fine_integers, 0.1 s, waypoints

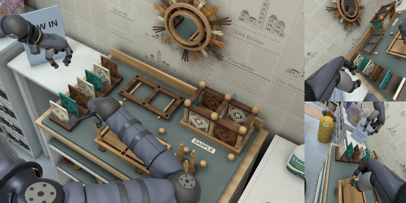R 417 21 932, 2 4 -100, 40 91 5, 0, tips 15 36 124, 17 55 126, 6 45 63, -10 43 56, -22 42 51. L 467 257 1017, 0 0 -100, -96 26 0, 20, tips 15 -30 124, 24 -64 125, 6 -65 125, -10 -40 66, -21 -39 60. Base. Camera -23 -618 1931, 48 43 -76, 68 -74 1
41708,2147,93168,6444,30669,741,0,1548,3584,12440,1674,5473,12556,633,4489,6275,-996,4299,5584,-2193,4203,5063,46659,25676,101714,-19044,24962,-52,1975,1506,-2974,12442,2388,-6439,12527,599,-6457,12541,-991,-3997,6639,-2123,-3899,5982,0,0,0

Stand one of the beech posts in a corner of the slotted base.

41722,2157,93484,6482,30740,536,43,1538,3434,12441,1660,5491,12560,628,4487,6260,-1007,4320,5571,-2092,4028,5211,46832,25646,101755,-19193,24876,-41,1976,1515,-2951,12445,2417,-6400,12571,597,-6477,12549,-999,-4004,6631,-2065,-3897,5980,47,0,1
